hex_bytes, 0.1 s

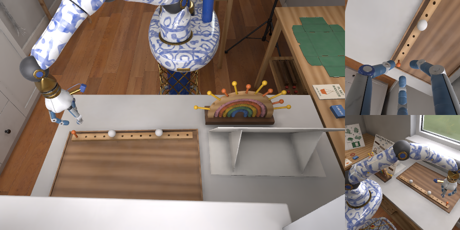R -408 689 500, 5 100 0, 0 0 -100, 38, tips 0 -27 147, 23 13 146, -23 13 146. Base. Camera 836, -4 81 59, 100 4 0

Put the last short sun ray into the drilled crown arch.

7958118BC80B7CC7FDBBB800800800800800800800800800800800800
